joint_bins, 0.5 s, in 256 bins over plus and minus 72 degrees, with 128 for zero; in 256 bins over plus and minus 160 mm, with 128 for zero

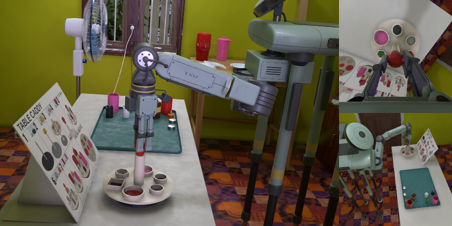R joints -86 104 76 79 78 107 159, 621 404 973, -1 0 -100, -42 91 1, 36. Torso joints 592. Base. Camera 606 1415 1401, -6 -95 -31, -100 4 7

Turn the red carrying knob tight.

128 128 128 128 128 128 129 99 128 128 128 128
